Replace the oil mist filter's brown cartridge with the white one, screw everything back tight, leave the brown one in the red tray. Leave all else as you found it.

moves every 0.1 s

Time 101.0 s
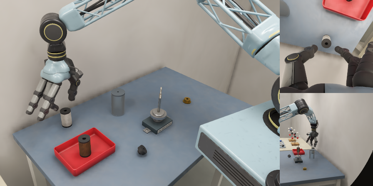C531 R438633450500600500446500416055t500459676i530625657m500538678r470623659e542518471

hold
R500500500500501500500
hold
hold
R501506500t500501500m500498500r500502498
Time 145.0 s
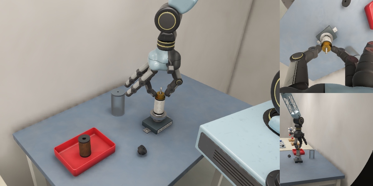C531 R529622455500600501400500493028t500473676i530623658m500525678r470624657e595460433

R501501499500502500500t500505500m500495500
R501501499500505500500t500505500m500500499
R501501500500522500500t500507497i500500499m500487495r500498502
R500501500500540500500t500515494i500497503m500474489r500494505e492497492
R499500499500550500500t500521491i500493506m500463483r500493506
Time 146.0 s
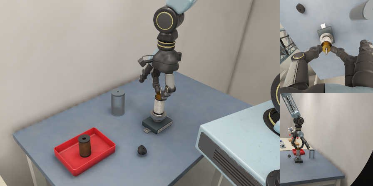C531 R529622454500600500468500595022t500476675i530609670m500522677r470609669e587458424

R499500500501549500500r500492505
R499500500500549500500i500499501r500492505
R499500501500549500500i500499501r500492504
R499500501500549500500e493499493
R499500501500548500500i500501499r500495502
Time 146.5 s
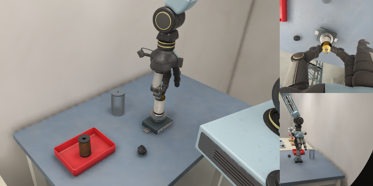C531 R529622454500600500553500585023t500476675i530606672m500522677r470598675e583457418

R499500501500542500500
R499500501501534499500
R499500501501530499500
R498500502500529500500
R498500503500523501500
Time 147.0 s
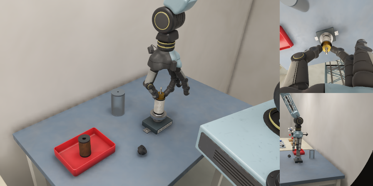C531 R529622454500600500591500541022t500476675i530603674m500522678r470596676e579457415

R498500503500515500500
R499500501500511500500
R499500501500510500500
R500500501500510500500
R500500501500510500500
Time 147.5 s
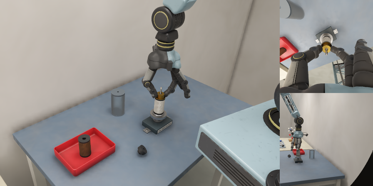C531 R529622454500600500598500522022t500476675i530603674m500522678r470596676e578457414

R500500500500498500500
hold
hold
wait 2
R500500500500501500500t500515494i500504498m500476490
R500500500500502500500t500505499i500501499m500493498
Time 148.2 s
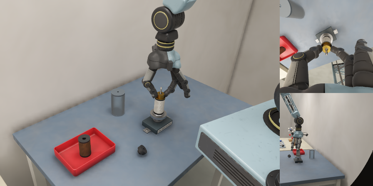C531 R529622454501600500597500525022t500476675i530603673m500522678r470596676e578457414

Rt500499500i500499500m500500501
R500500500500502500500i500499501m500501500
R500500500500502500500t500499500i500496502
R500499500m500500499
R500494500500497501500t500497500i500501499m500503500r500504498
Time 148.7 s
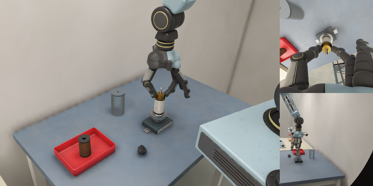C531 R529622454501600500597499523027t500474676i530600675m500525678r470596676e578457414

R500486500500492501500t500492500i500511494m500507500r500513493
R501474500500486500500t500488500i500516490m500511500r500517491
R500465500500483500500t500488500i500515490m500511500r500516490
R495455502500481500500t500488500i500510492m500511500r500515489
R489451505500481500500t500488500i500506495m500510500r500511491
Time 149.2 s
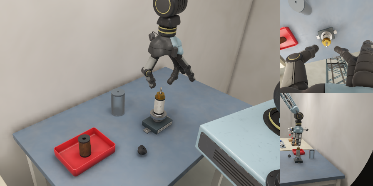C531 R528607455500600500589500546054t500461676i530616664m500538678r470616664e588453405

R474464512499481500500t500489500i500505496m500510500r500508494
R459483519499482500500r500504496
R450505524499482499500t500496500i500505496
R449517523500481500500i500505495m500501500
R453527521500481500500r500503497
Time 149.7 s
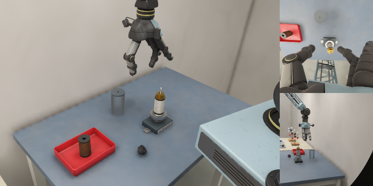C531 R508600463501600500568500573073t500451676i530621660m500547678r470620661e580456413

R456533521500482501500i500504496r500503497
R460538519500482501500i500503497r500503497
R465540516501482501500i500503497
R476536511501483501500r500506495
R485529506500484501500i500503497r500507494
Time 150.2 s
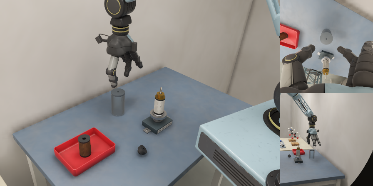C531 R489619472501600499541500591073t500451676i530619662m500547678r470619662e561470431

R493519503500488501500i500503497r500505496
R498511501501492501500i500503497r500503497
R500505500501496501500i500503497e502502505
R501502500
hold
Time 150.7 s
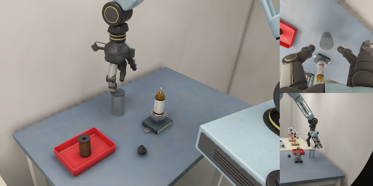C531 R487624473500600500529500596073t500451676i530616665m500547678r470625657e559473435

R500500500500500500500
Ri500506495
hold
hold
Ri500505496
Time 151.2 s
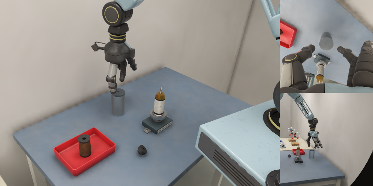C531 R487624473500600500528500596073t500451676i530618663m500547678r470625657e559473435

Ri500505496
R500501500i500505496
Ri500504496
hold
hold
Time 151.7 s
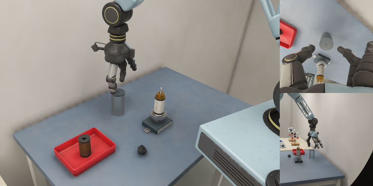C531 R487625473500600500528500596073t500451676i530624658m500547678r470625657e559473435

R500506500t500502500m500498500
R500513500t500503500i500500501m500496500r500499501
R500520500t500506500i500495504m500491499r500495504
R499521500t500501500i500499500m500498500r500500501
R500517500i500502498m500502500r500501499
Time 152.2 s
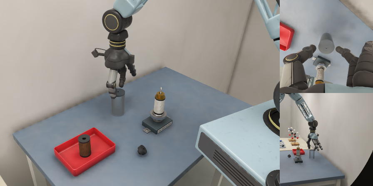C531 R487632473500600500528500596064t500454676i530619662m500541678r470622659e555476438

R500510500i500505496
R501504500
Ri500504497r500501499
hold
Ri500501499
hold
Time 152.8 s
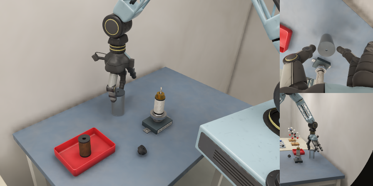C531 R487635473500600500528500596068t500453676i530624658m500545678r470625657e554478439

hold
R500500500500499500500t500504500m500497500
Rt500505500m500495500
R501500500500498500500t500505500
Rt500505500m500495500
R500500500500498500500t500505500m500495500
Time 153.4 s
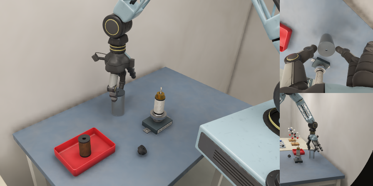C531 R487635473500600500526500597057t500459676i530623658m500539678r470625657e554478439

Rt500505500m500495500
R500500500500498500500t500505500m500495500
Rt500504499i500501499m500494499r500499501
R500500500500498500500t500512497i500498502m500481495r500495504
R500499500500498500500t500520494i500494505m500470490r500493506
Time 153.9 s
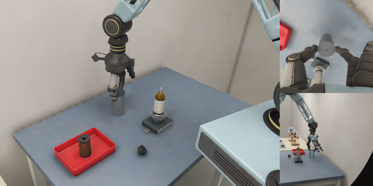C531 R487635473500600500523500597052t500461676i530622659m500537678r470623658e554478439

R500493499500494500500t500521494i500491507m500467489r500492506
R501485499500490500500t500522494i500491507m500467489r500492506
R503474499500485500500i500494504r500492506
R505465498500482500500i500498502r500492505
R511456495499480500500i500499500r500492505
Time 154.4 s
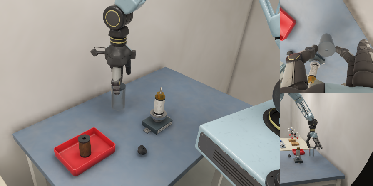C531 R488625472500600500503500600050t500462675i530607671m500536677r470611667e561473437

R516450493499480500500i500501499r500492505
R522448491500480500500i500498501r500492505
R527450488500480500500i500494503r500492504
R532454486499480499500r500491504
R535457485499481499500i500495503
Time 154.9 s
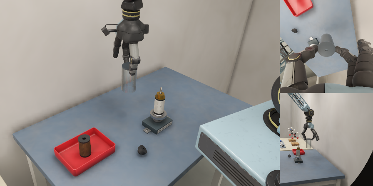C531 R500600467500600501466499594050t500462675i530603673m500536677r470598674e581459424

R538461483499481499500i500495503
R541465481499480500500
R545472480499480500500i500498501r500499501
R546481480499481499500
R537495483499482499500
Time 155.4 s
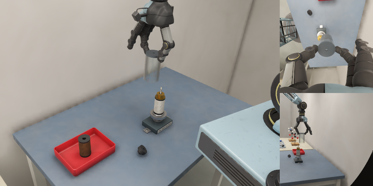C531 R522583458499600501435499576050t500462675i530598675m500536677r470595676e599450399

R524506489499484499500
R512511495499487499500
R505509498500491499500
R502505499500495499500
hold
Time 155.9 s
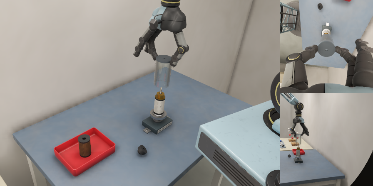C531 R529587454500600500421500561050t500462675i530599675m500536677r470594676e601450395

hold
hold
R501504500
R502510499
R502517499
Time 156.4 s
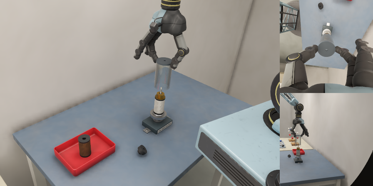C531 R529590454501600500421501561050t500462675i530599675m500536677r470594676e600450397

R501521499
R500527500
R500531500
R500533500
R500531500
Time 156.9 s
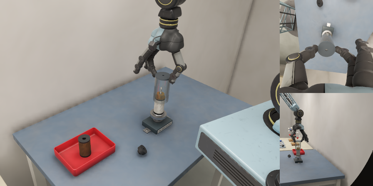C531 R529605454501600500421501561050t500462675i530599675m500536677r470594676e595452408

R500525500e493506523
R501519500
R501512500
R500507500
hold
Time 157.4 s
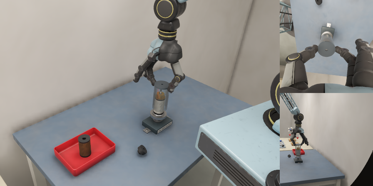C531 R529613454501600500421501561050t500462675i530599675m500536677r470594676e592455416

hold
hold
hold
R499501500
R498501500
R498502500
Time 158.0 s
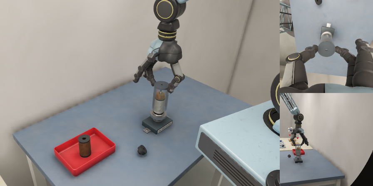C531 R529614454501600500421500561050t500462675i530599675m500536677r470594676e592455417

R499503500
R500505500
R500505500
R500505500
R500504500
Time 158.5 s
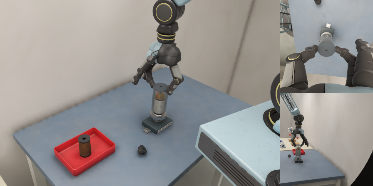C531 R529616454501600500421500561050t500462675i530599675m500536677r470594676e590456419

R500505500
R501505500
R501505500
R500504500
R500504500
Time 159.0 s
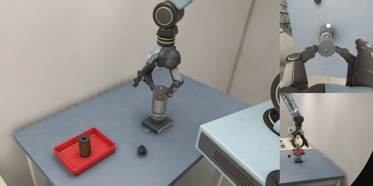C531 R529619454501600500421500561050t500462675i530599675m500536677r470594676e589457421

R500505500
R501505500
R500505500
R500504500
R500500500
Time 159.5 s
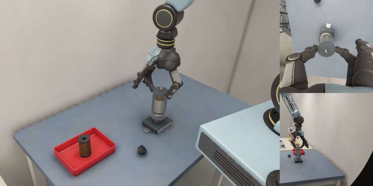C531 R529620454500600500421500561050t500462675i530599675m500536677r470594676e588457423

hold
hold
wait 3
R500500500500499500500t500519495i500499500m500472492
Rt500508499m500488498
R500501500500499500500t500499500i500501500m500500501
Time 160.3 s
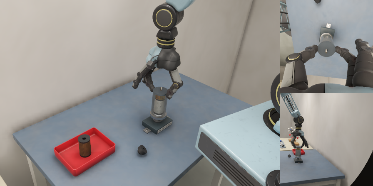C531 R529620454501600500420500560051t500462676i530597675m500536678r470594676e588457422

R500501500500498500500i500501500m500501500
hold
R500500500500498500500t500499500
R500496500t500498500m500501500
R500491500t500493500i500506497m500505500r500507497
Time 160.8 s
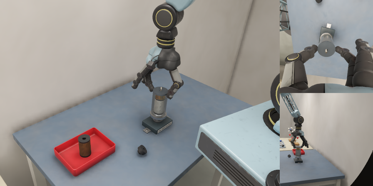C531 R529620454501600500419500558056t500460676i530599675m500539678r470594676e589457422

R500484500t500490500i500514492m500510500r500517491
R500478500t500492500i500514491m500508500r500520488
R500472498i500516488m500504500r500519487
R498470495500498500500i500512490r500514489
R492481485500486500500i500512490r500509493
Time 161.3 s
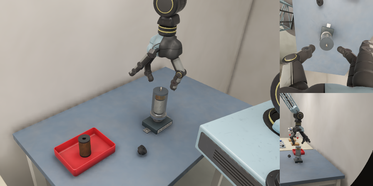C531 R528608453500600501418500557072t500451676i530616665m500547678r470619662e594453412

R487496474499471500500r500505496
R485507469499460500500r500503498
R485511469499454500500i500505496
R485513469500452500500i500505496
R485515470500452500500i500503497
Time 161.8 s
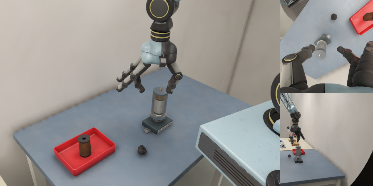C531 R521610438500600501400500491073t500451676i530624658m500547678r470625657e592454412

R486517470499452500500
R487518472499452500500i500502498e488509525
R487521473499452501500
R488522474499453501500
R489525476499453500500
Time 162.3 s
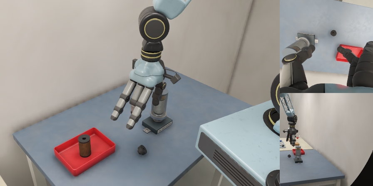C531 R514620424500600500444500417073t500451676i530623659m500547678r470625657e584459424

R489527478500453500500
R490529481500457501500
R492530483500464501500
R495532488499479501500
R497533493500492500500
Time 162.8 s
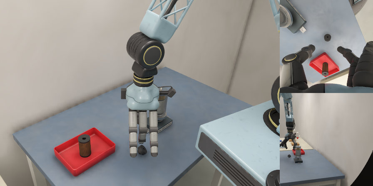C531 R510636414500600500509500400073t500451676i530623659m500547678r470625657e568469437

R499527497
R500519499
R501511500
R501507501
R500503500
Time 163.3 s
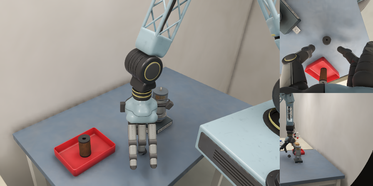C531 R509645413500600500510500401073t500451676i530623659m500547678r470625657e559474438

hold
hold
R505499501t500502500i500502498m500498500
R510499501t500505500m500495500
R509504501t500509500m500492500
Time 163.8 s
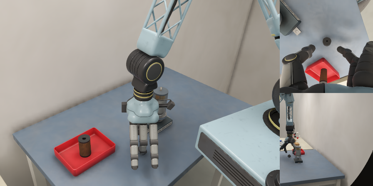C531 R511645414500600500510500400070t500452676i530622659m500545678r470625657e559474437

R505509501t500506500m500499500
R500508500t500506499i500501499m500492499r500499501
R500503500t500501500i500503497m500499500r500500499
Rt500503500i500503497m500496500
Rt500504500i500503497m500494500r500500499
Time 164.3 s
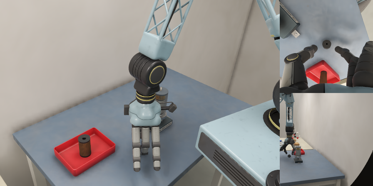C531 R512648414500600500510500400056t500459675i530621660m500539678r470622660e557475437

Rt500513498i500499500m500481496r500499500
Rt500501500i500504496m500499500r500505496
R501501500t500499501i500505495m500503502
R503504500500499500500t500498501m500505502
R504508500499497500500t500501501i500505496m500501501
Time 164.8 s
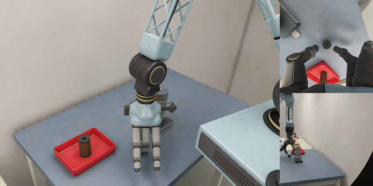C531 R513649414500600500510500401047t500463676i530619662m500533678r470622659e557475437

R503514501499496500500
R501517501500495500500i500505496r500502498
R500514500501496500500i500504496
R500508499500497500500i500502498
R501503500r500503497
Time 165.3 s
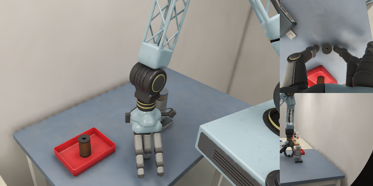C531 R513655414500600500517500402045t500465676i530624657m500533678r470623659e550479438

Rr500503497
hold
R500500500
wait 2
Rt500502500m500498500r500502498
R501500500500499500500t500506500m500495500
